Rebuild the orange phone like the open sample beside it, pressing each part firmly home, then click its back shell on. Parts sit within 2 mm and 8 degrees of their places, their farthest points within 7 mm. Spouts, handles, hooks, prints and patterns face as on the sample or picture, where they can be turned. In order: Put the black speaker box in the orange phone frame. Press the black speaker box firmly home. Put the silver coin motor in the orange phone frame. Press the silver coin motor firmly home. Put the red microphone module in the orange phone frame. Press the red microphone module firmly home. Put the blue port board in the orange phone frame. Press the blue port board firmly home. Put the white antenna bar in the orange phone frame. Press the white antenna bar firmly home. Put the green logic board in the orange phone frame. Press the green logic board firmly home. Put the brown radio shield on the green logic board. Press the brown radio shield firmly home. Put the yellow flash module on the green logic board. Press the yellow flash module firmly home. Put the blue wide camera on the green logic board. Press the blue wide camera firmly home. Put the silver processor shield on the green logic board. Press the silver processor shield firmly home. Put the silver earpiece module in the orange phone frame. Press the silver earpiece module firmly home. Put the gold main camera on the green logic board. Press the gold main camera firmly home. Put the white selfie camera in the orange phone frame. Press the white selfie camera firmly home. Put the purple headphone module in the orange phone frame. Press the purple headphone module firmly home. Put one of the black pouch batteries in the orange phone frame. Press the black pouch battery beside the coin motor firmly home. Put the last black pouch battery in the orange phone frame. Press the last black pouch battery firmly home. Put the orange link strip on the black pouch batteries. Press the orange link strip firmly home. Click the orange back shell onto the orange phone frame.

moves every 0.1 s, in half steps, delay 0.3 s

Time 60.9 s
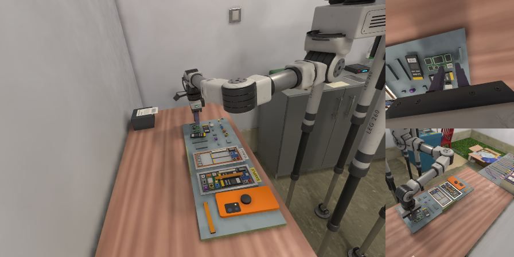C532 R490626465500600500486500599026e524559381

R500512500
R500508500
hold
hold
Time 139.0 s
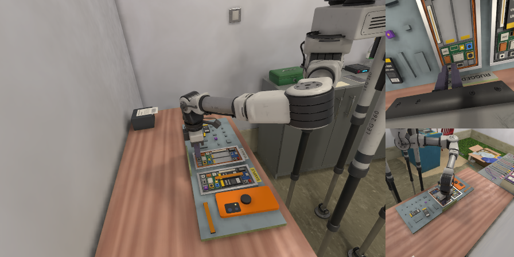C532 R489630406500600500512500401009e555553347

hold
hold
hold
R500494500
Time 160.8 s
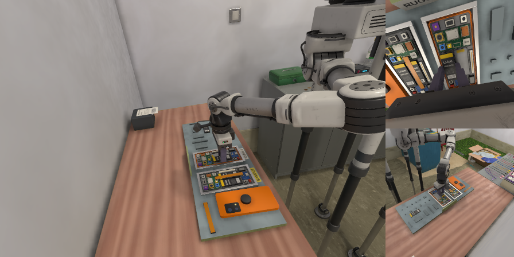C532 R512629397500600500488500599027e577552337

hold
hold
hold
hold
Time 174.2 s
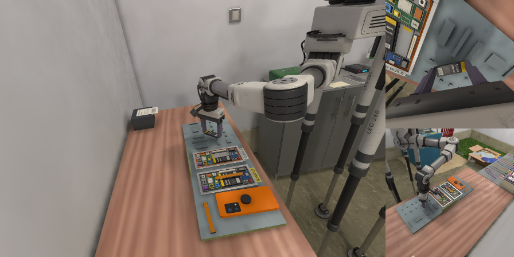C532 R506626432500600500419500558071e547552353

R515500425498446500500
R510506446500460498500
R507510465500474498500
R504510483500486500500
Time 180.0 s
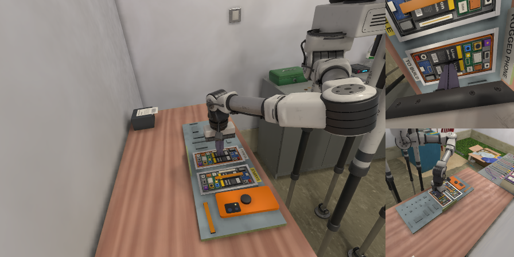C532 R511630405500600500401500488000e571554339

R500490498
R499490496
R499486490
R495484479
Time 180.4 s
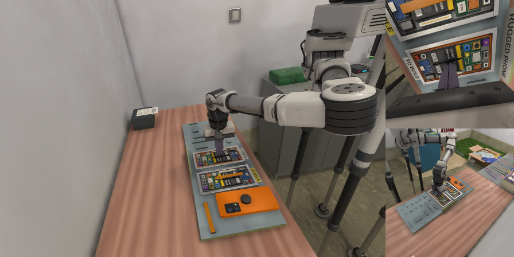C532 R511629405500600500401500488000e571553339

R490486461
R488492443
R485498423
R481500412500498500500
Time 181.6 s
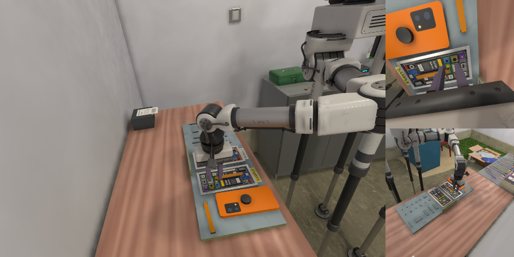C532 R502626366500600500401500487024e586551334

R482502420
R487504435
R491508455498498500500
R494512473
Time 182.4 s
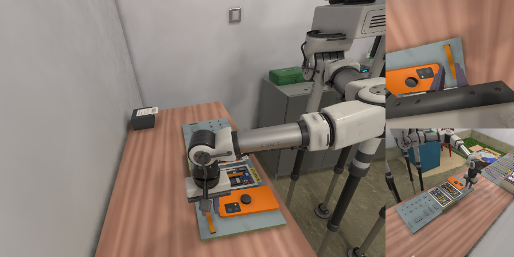C532 R496627338500600500401500486024e585553334

hold
R500500500
hold
hold
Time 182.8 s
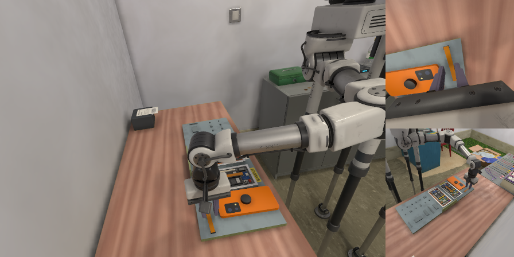C532 R495628338500600500401500486024e585554334

hold
R498502500
R494504501500498500500
R494508501500496500500
R496512501
R498514500
R500514500
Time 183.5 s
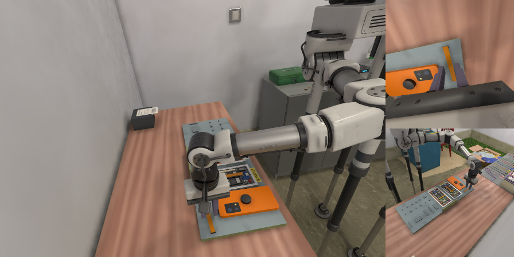C532 R495629338500600500401500485024e585554335

R500512500
R500508500
R500504500
hold
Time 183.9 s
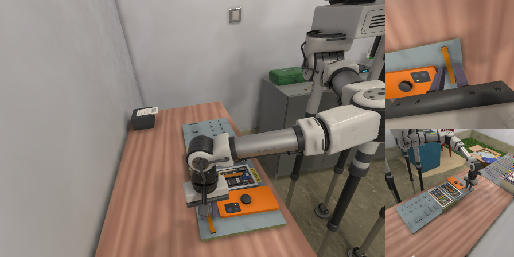C532 R494631338500600500401500484024e584556335

R502500500500500498485
R500500500
hold
hold
hold
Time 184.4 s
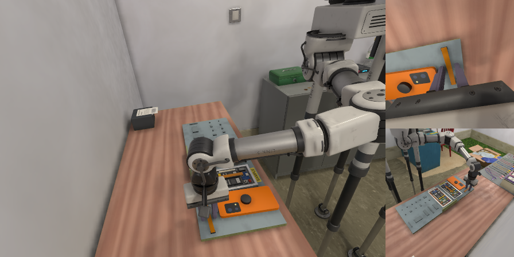C532 R494632338500600500401500484024e583556335

hold
hold
R500500500500500500497
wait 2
R500494500
R500486500
R500476500
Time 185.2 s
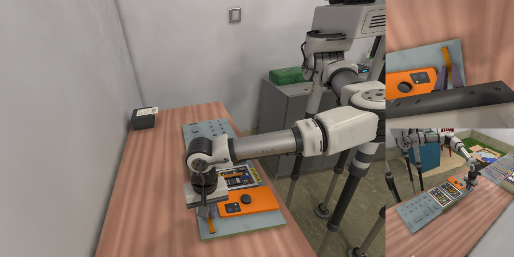C532 R494632338501600500401501484012e583556335

R500470502500502500500
R504470512500508502500
R506478525500518500500
R513490549502532500500
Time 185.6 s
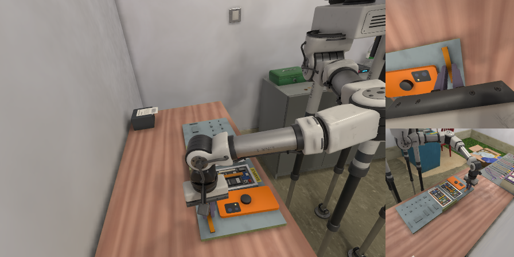C532 R494630338501600500401501484012e583555335

R516498570502546500500e510502497
R521500588500560500500e508500499
R523500602500570500500e502498500
R526500607500574500500e498500500
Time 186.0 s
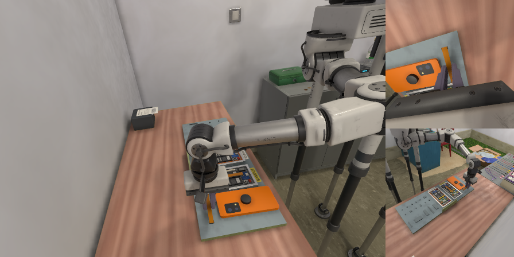C532 R496625343500600500400500496012e585552335

R526498607502574500500
R526502609502574500500
R526500609502574500500
R526498609500572500500
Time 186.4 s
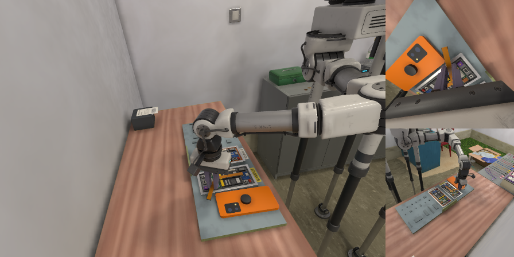C532 R501625362500600499409500541012e586552334

R525500605500570500500
R522500596500566500500
R520502582502556500500
R515506559502540500500
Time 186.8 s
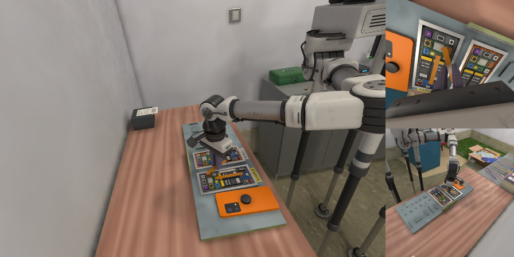C532 R506625385500600500442500581012e581551335

R510510539502526500500
R503510520500514500500
R501508508
hold
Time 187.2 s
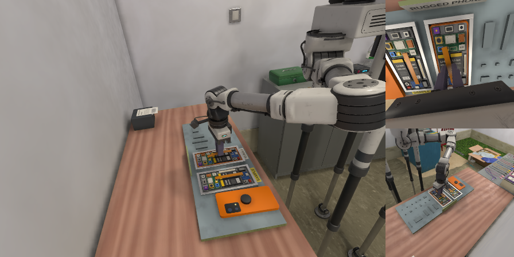C532 R511625401500600500478500598012e574551338

hold
hold
hold
hold
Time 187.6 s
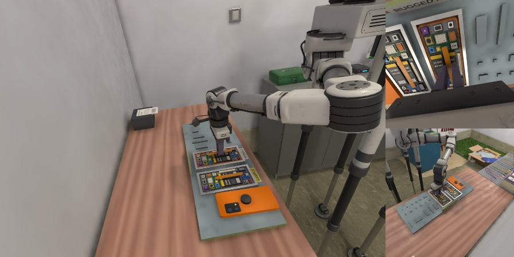C532 R511627404500600500484500599012e572552338

R502504500500504500500
R504508499500506500500
R504512499
R502510500
R500510500
R500508500500500500505
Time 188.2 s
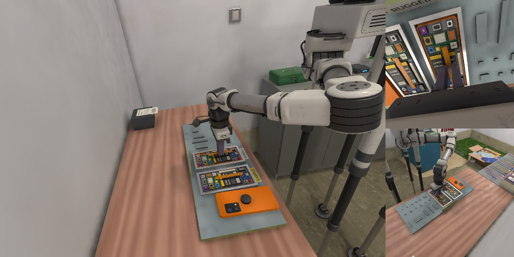C532 R512628404500600500487500599012e572552338

hold
hold
hold
hold
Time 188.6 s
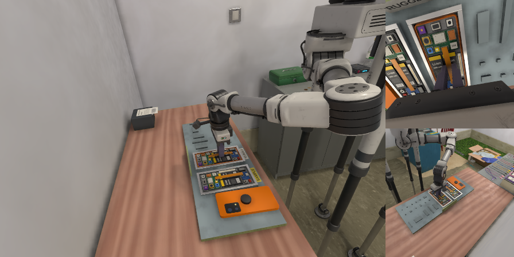C532 R512630404500600500487500599012e572553338

hold
R500494500
R500490500
R500490500
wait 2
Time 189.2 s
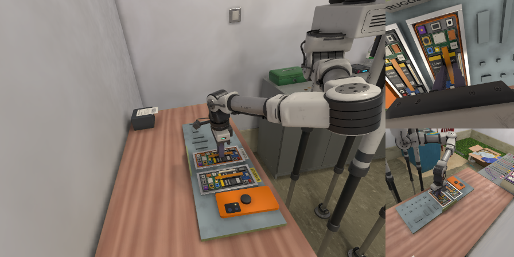C532 R512630404500600500487500599017e572553338

R500500500500500500483
hold
hold
hold
hold
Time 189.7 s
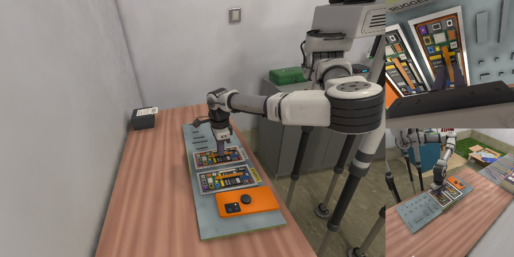C532 R512628404500600500487500599017e572552338

hold
hold
R500506500
R500514500
R500520500
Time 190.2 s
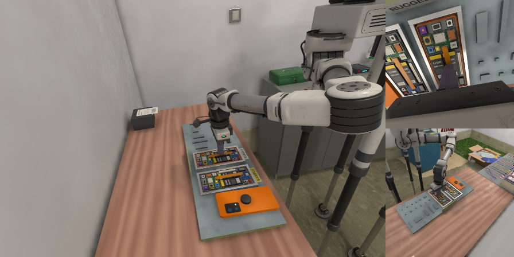C532 R512628404500600500487500599000e572552338

R500524500
R500530500
R500538500
hold
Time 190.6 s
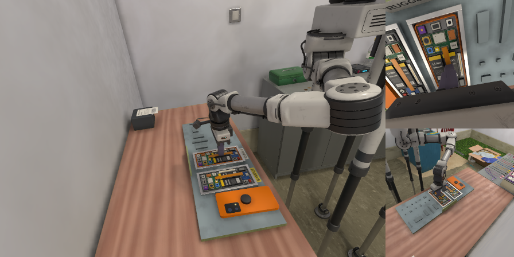C532 R512630404499600500487500599000e572553338

hold
hold
R500518500e500514500
R498500500500500498540
R500494500500500498540
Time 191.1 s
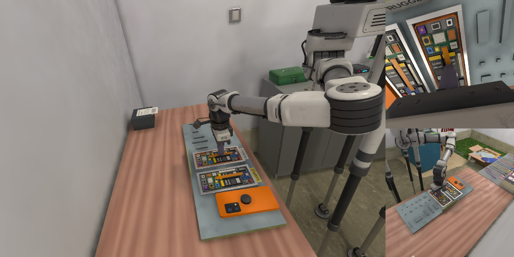C532 R512630404499600500487500599000e572553338

R500488498500500500540
R502484488502500500537
R506482473
R511484450
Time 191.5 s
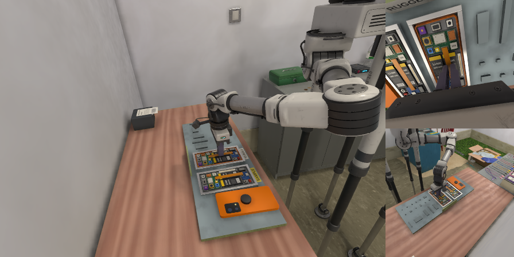C532 R512629404501600500487501599013e572553338

R516488429
R521494410
R524498402
R524502398498502500500
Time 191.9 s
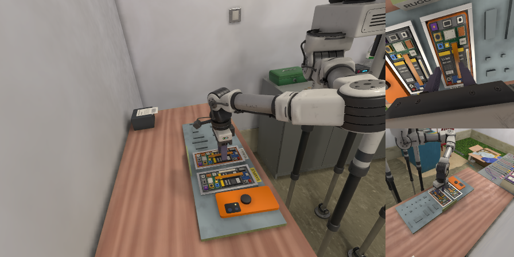C532 R513626397501600500487500599043e577551337

R524502398e579500490
R526500397
R526500399500500500500
R522500404
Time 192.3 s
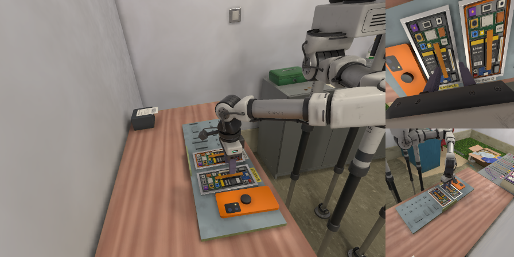C532 R518625377500600500488500599043e593549333

R520502414
R515502433
R510502456
R505500477
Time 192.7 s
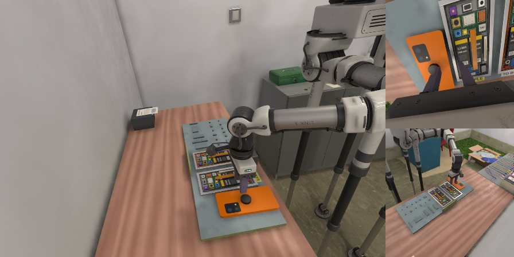C532 R522625357500600500488500599043e607549333

hold
hold
R500500500
hold
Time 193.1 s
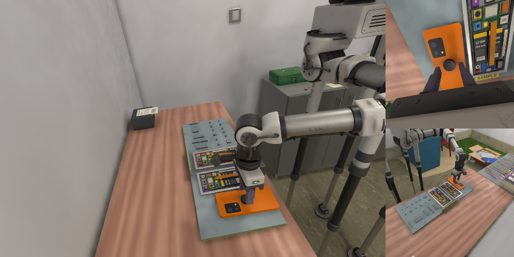C532 R524625348500600500488500599043e612549333

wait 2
R500510500500504500500
R498520500500506500500
R498522500
R498516500500502500500
R500512500
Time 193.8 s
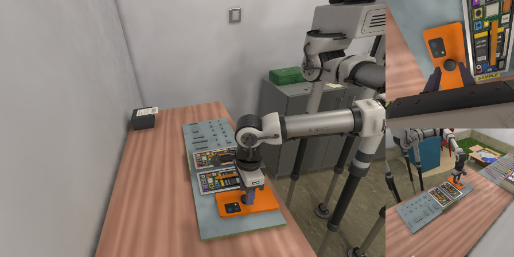C532 R524627348500600500490500599043e612549333

R500508500
R500504500
hold
R500500500500500500479
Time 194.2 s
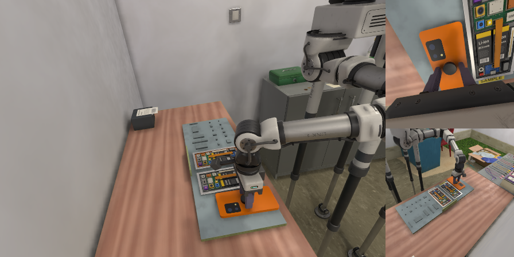C532 R524630348500600500491500600043e611551333

hold
hold
hold
hold
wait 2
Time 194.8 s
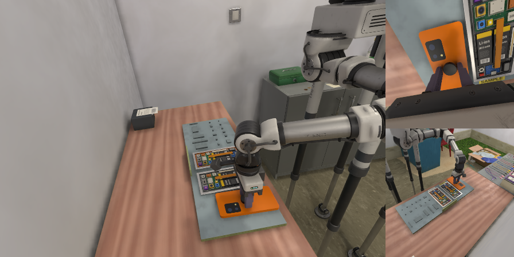C532 R524630348500600500491500600031e611551333

hold
R500496500
R500488500
R500478502
R499474504
R496476515
R490484528
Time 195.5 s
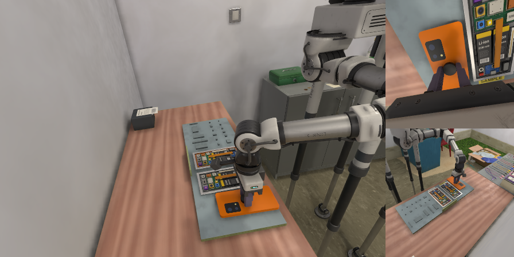C532 R524629348500600500491500600030e611551333

R483492551
R478498570e463506497
R474500587
R471500595
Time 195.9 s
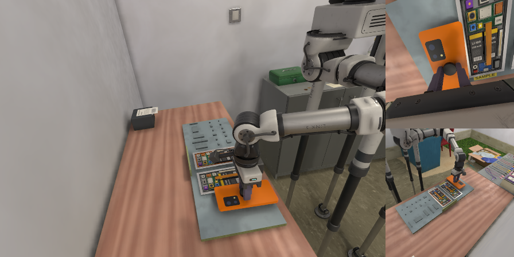C532 R523625351500600500491500600030e610548333

R470500597
R470500599
R470500599
R470500597
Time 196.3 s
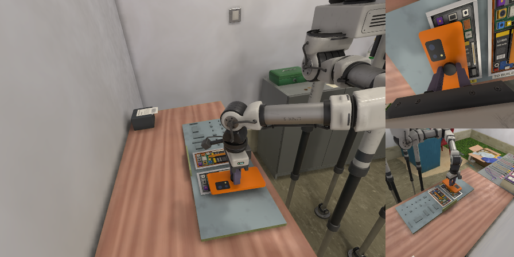C532 R518624368500600500491500600030e600549333

R473500591
R476502582
R481506561
R486510542
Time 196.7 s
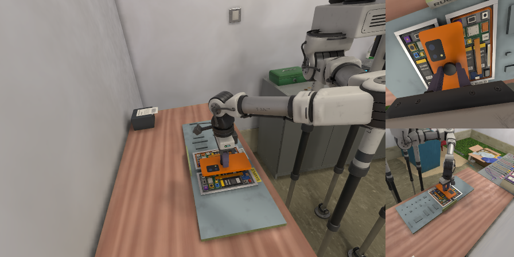C532 R512624388500600500491500600030e584549335

R493512521
R497510508
hold
R500500500500498500500
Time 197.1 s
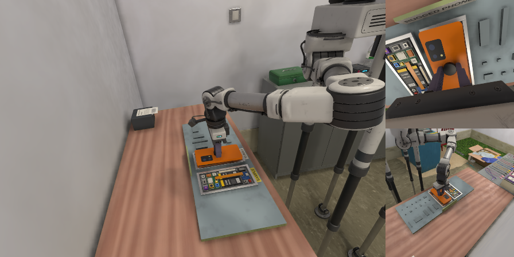C532 R508626401500600500491500600030e572550339

hold
hold
hold
R502504500500498500500
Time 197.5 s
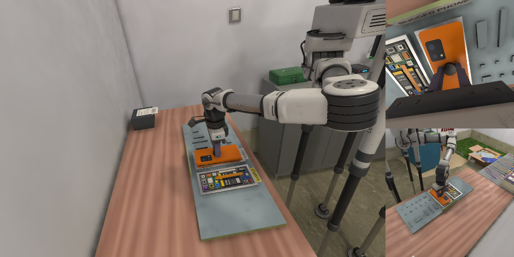C532 R508627402500600500490500600030e571551339

R504506499500494500500
R504508499
R502508500
R500508500
